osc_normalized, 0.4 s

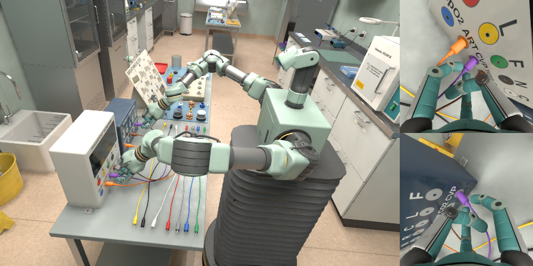R 660 -232 911, 68 4 -74, -73 -5 -68, 27, tips 0 28 102, 15 9 146, -17 9 146. L 662 138 910, 65 -2 -76, 76 -3 65, 24, tips 0 -29 103, 14 -8 146, -13 -8 146. Base. Camera 357 798 1614, 0 -82 -58, -100 -6 7

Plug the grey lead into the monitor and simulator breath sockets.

[-0.063, -0.005, 0.047, 0.001, 0.002, -0.028, 0.67, 0.000, 0.000, 0.000, 0.000, 0.000, 0.000, 0.007, -0.001, 0.001, -0.054, 0.014, 0.047, 0.001, 0.000, 0.041, 0.66, 0.000, 0.000, 0.000, 0.000, 0.000, 0.000, 0.000, 0.000, 0.000, 0.000, 0.000, 0.000]
